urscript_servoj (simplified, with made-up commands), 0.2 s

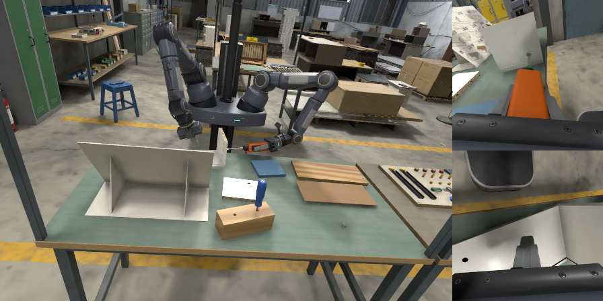R joints 9 45 0 110 8 30 -15, 411 -143 56, -8 42 -91, 1 91 42, 0. L joints 48 61 9 112 55 52 -15, 367 150 50, 24 -93 -27, -93 -14 -35, 42. Torso joints 590. Base. Camera 1531 -94 682, -87 7 -49, 2 99 11
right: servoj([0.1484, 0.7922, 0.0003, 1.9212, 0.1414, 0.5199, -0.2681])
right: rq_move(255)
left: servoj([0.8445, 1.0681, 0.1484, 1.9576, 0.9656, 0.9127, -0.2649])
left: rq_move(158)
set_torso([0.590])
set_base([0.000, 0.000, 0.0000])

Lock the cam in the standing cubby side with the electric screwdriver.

right: servoj([0.1552, 0.8109, 0.0023, 1.9169, 0.1410, 0.5061, -0.2739])
left: servoj([0.8377, 1.0679, 0.1484, 1.9575, 0.9690, 0.9103, -0.2541])
left: rq_move(181)
set_base([0.000, 0.000, 0.0004])
